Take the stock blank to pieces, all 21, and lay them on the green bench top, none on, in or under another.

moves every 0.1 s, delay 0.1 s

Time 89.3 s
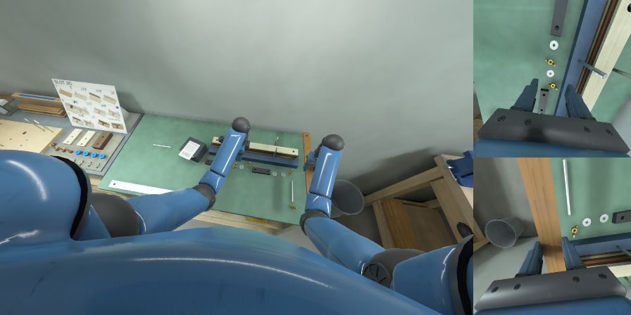C560 R595689340500600500401500517039e567645267 L506682360499600500518500598054e468642290

R499542499 L544504537
R499538500 L536505538
R499527500 L523504531
R500516500 L511503522
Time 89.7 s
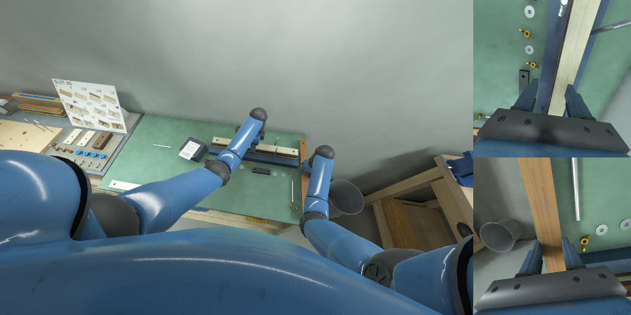C560 R595706339499600499401500517039e567646265 L524684376499600499518501598054e481627306

R499507500 L504501512
R499501499
hold
hold
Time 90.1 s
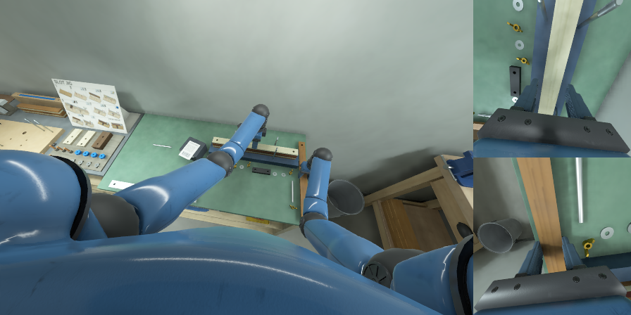C560 R595710339500600500401500517039e567646265 L526684380500600500518500598054e485621312

hold
hold
R500502501 L501507500
R500505500 L502513500500501499500
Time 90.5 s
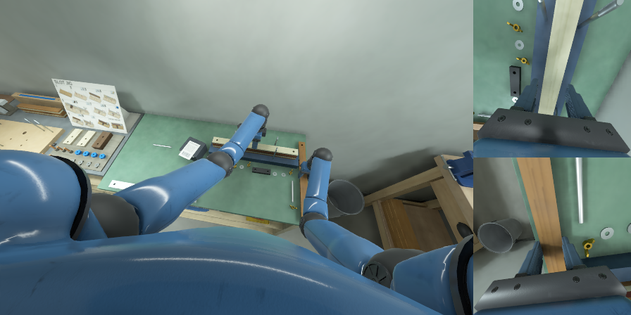C560 R595710339500600500401500516039e567646265 L526685380500600500518500598054e484621312

R500506500 L502515500
R500505500 L501513500
R500503500 L500507500
L500502500
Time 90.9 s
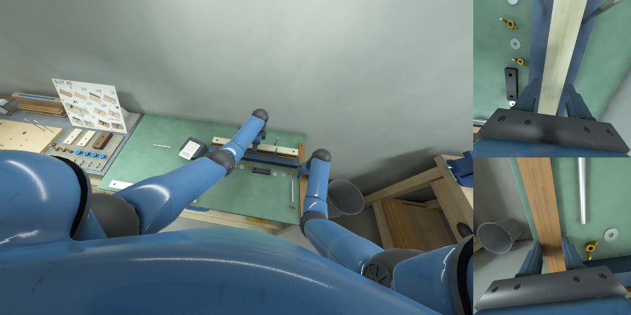C560 R596712340500600500401500516039e567646266 L526691380500600500519500598054e485619313

hold
R499501499500500500514 L500500500500500500460
R499501499500500500507 L500499500500500500460
L500499500500500500460
hold
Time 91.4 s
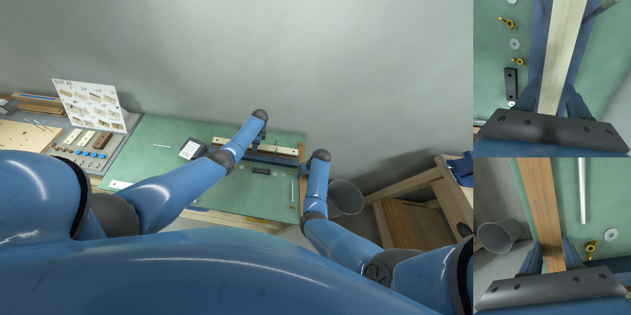C560 R595712340500600500401500516039e567646266 L526691380501600500519500598053e485619313

L500500500500500500460
L500500500500500500490
L500500499500500500490
L500500499500500500490
hold
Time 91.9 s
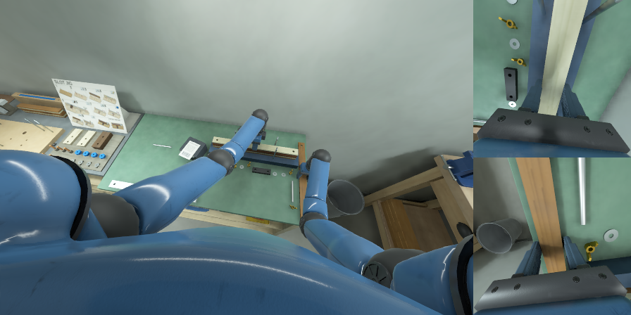C560 R595713340500600500401500516046e567646265 L526691380500600500519500598039e485619313

hold
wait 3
R500497500 L500491500
R500493500 L500480500
R498488499500499500500 L500464500
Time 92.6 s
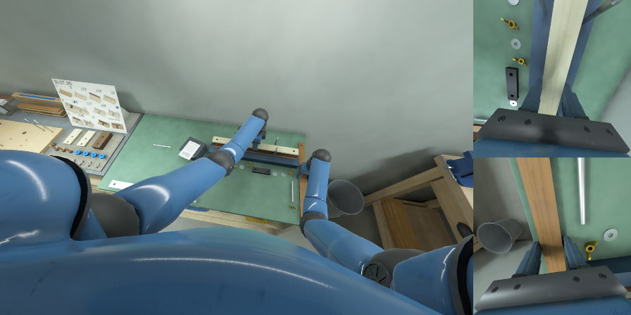C560 R595712340500600500401500516046e567646265 L526689380501600500519500598039e485620312

R494485499500497500508 L499453499
R486483498500494500500 L496453498
R479483498500491500500 L489461497
R473484498500488500500 L471474492
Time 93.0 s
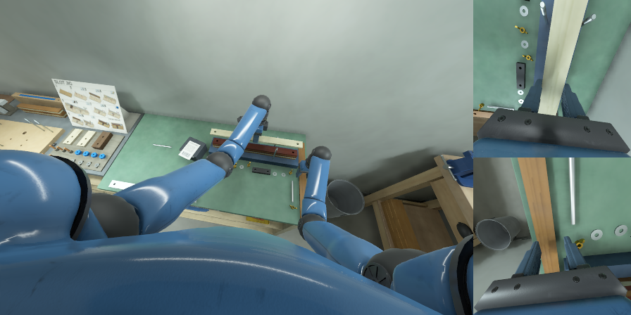C560 R591705339500600500400500510046e565647264 L525670380501600500519499598039e484621312

R469484500500487500500 L454487486500500500500
R467485500500486500500 L444498483504500500500
R466486500500484500500 L440503482507500499500
R466487501500483500500 L440507481507499499500
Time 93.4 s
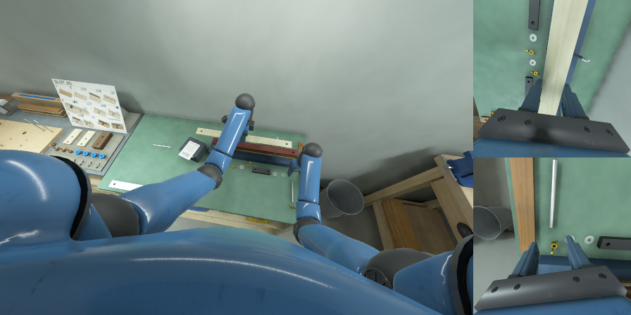C560 R577698339500600500401500489054e561648261 L505665374501600505519495598039e474632304

R467488502500483500500 L440510481506499500500
R468489503499483501500 L441512482504500500500
R468489505499482501500 L441513483
R467490507500481500500 L441514483
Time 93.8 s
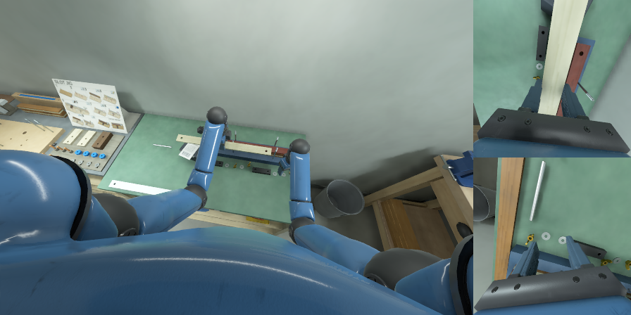C560 R563693340500600500407500463054e557648262 L479670366503599513518487597039e460644290

R466490508500481500500 L442514483498499501500
R467491509500482501500 L442515483497499502500
R468492511500482501500 L442516482496500502500
R469492514500481500500 L442516482495500501500
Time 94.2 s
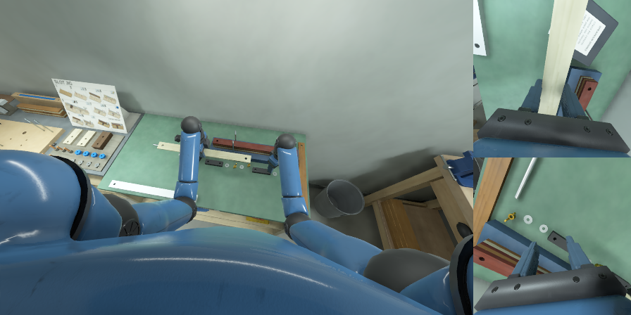C560 R548689344500600500422500438054e554647265 L454676358502600510518490598039e451648280

R470492516500481500500 L442517483495499501500
R471493520500482501500 L443519483495499502500
R473495523500483501500 L443519483495500502500
R477496526501483500500 L443519483
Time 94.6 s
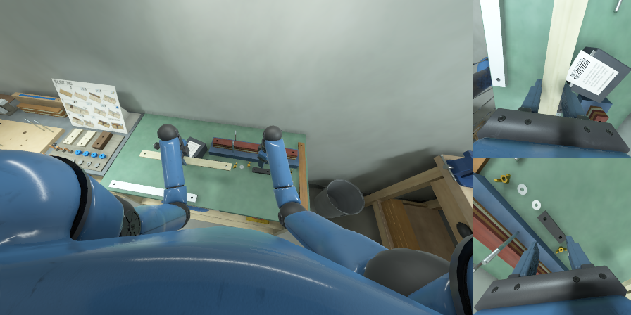C560 R536686351500600500440500420054e549643274 L432683351501600503517497598039e445649275

R480497528501484500500 L443520483
R485499530500485500500 L443521483
R489500532500485500500 L444522483
R494501532501487501500 L445524483
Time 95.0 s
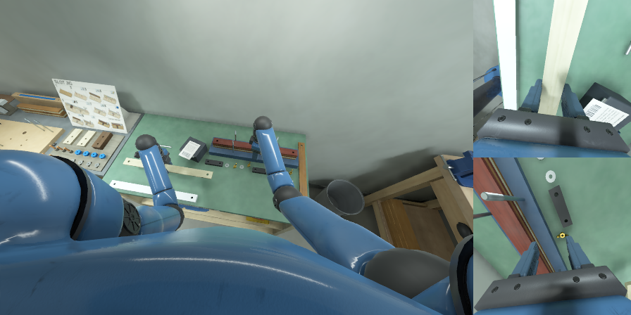C560 R527685365500600499464499407054e544636286 L404693343501600501518499598039e440650273

R498502529501490501500 L446525484
R501502524500492500500 L452526486
R502501518500494500500 L461525488
R502501512501496500500 L475520492
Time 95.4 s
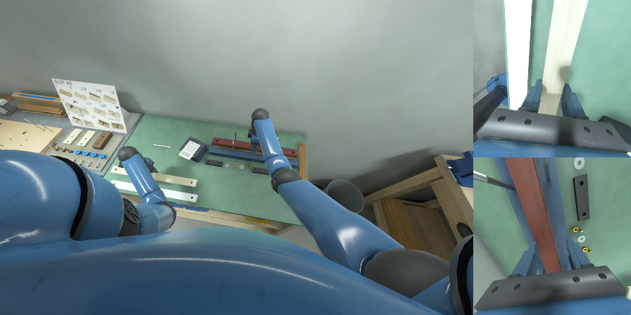C560 R526686376500600499478499403054e542625298 L384703337501600500518499598039e433648273

R502500508501498500500 L488514496
R502500504 L496507498
L499502499
L500500500
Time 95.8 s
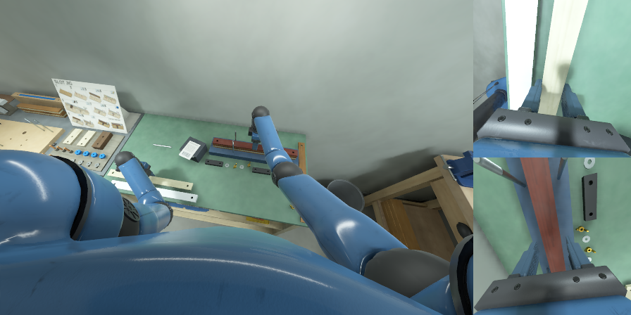C560 R526687380500600500482500402054e542621302 L377709334500600501518499598039e430648274

hold
R499501500 L500500500
R498506500500499500500 L500503500
R498511500 L500506500
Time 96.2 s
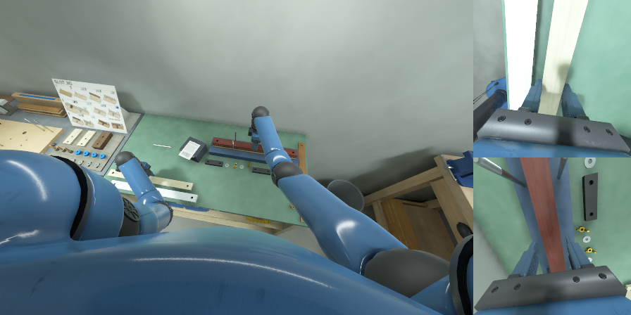C560 R526687380500600500482500402054e542621302 L377710335500600501518499598039e430648274

R499514500 L500507500
R500513500 L500507500
R500508500
hold
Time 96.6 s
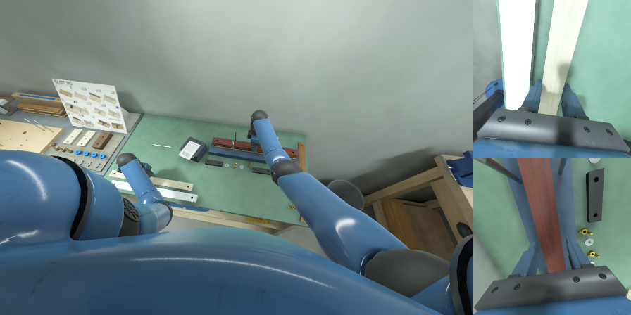C560 R526693380500600500482500402054e541620303 L377713335500600500518500598039e429647275

hold
R500499500500500500460 L500502499500500500515
R500500499500500500460 L500502499500500500507
R500500500500500500460
hold
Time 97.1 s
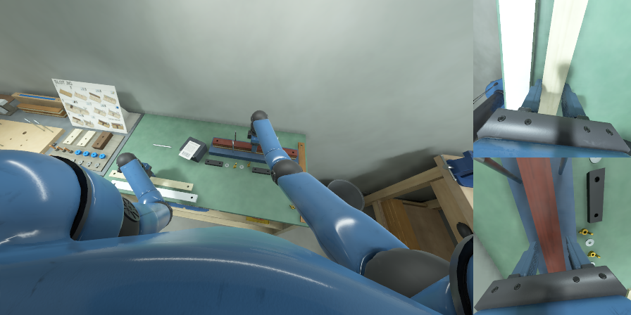C560 R526693380500600500482500402054e541620303 L377713335500600500518500598039e429647275

R500499500500500500460
R500499500500500500490 L500500500
R500499500500500500490
R500499500500500500490
hold
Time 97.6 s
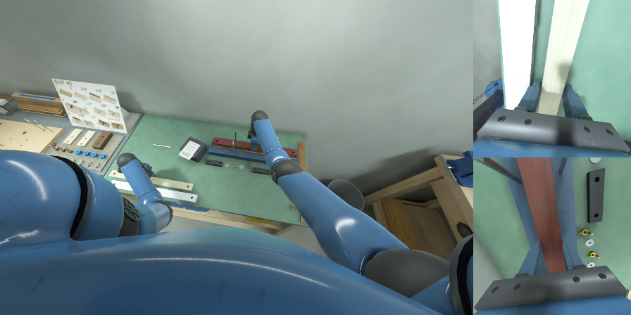C560 R526693380500600500482500402039e541620303 L377713334500600500517500598046e429647275

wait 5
R499499500
hold
hold
hold
R500491500
R500479500 L500498500
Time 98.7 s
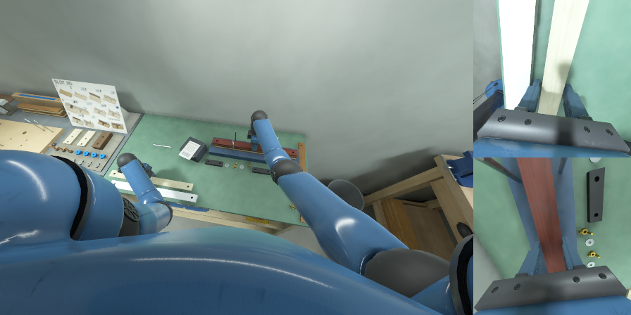C560 R526693380500600500482500402039e541619303 L377713334500600500518500598046e429647275

R500462500 L500492500
R500450499 L503484500
R500448495 L516480501
R499455489 L531480503500500500508
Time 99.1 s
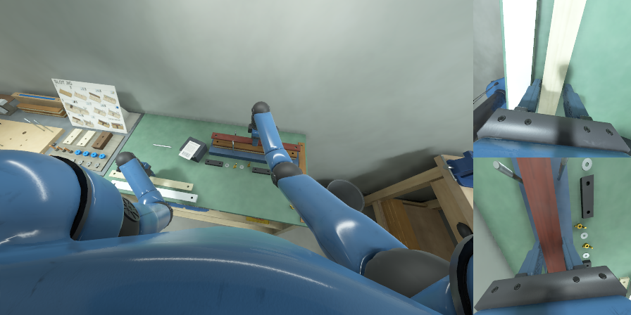C560 R526678380500600500482500402039e542621302 L377709334500600500518500598046e430648274

R497473472 L546481505
R495491453500500500500 L556484506
R493507442504500499500 L560486507
R493516439507500498500 L560488507
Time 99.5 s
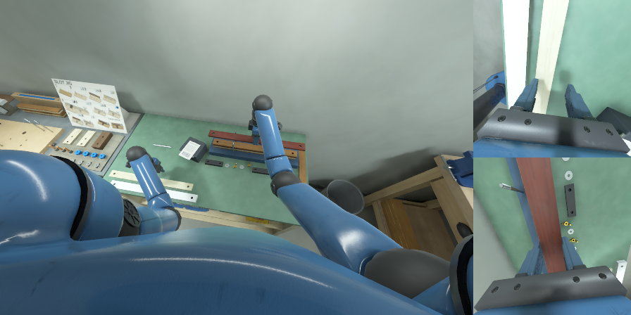C560 R524665368500600501482501402039e542630293 L396701337500600500518500598054e439650269

R493522438505499499500 L560489507
R492525440 L560490508
R493528442498500500500 L561491510
R493530443495500500500 L561492511
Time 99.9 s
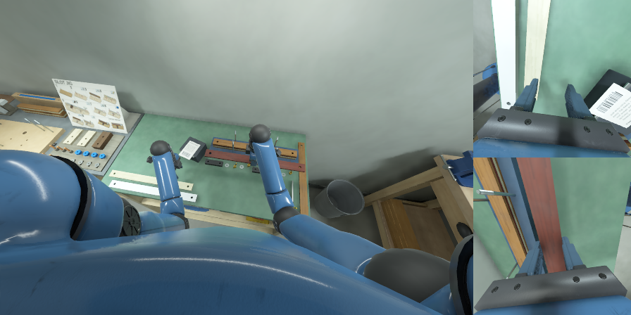C560 R521672346501600509483509402039e544646267 L419697340500600500518500598054e445651265

R493532445493500501500 L561492512
R494533445494500501500 L561492512
R494535446 L560493512
R494536449 L560493513
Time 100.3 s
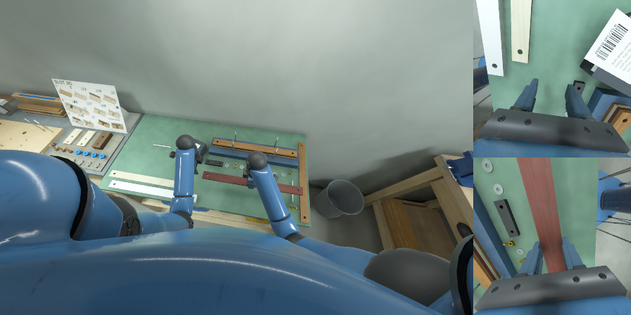C560 R518688317500600501483501401039e550651247 L449693345499600500518500598054e449651267

R495537455499499501500 L560493514
R496535464 L560494516
R497527478 L561495518
R499518490 L560495520
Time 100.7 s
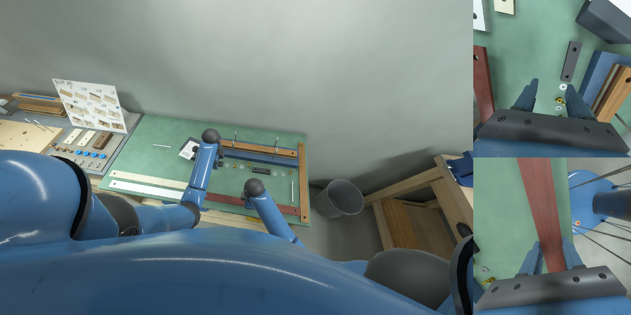C560 R516704298500600500484500401039e558652231 L476690352500600500518500598054e455649277

R500509497 L559495521
L558496523500501499500
L557497526
L555498529
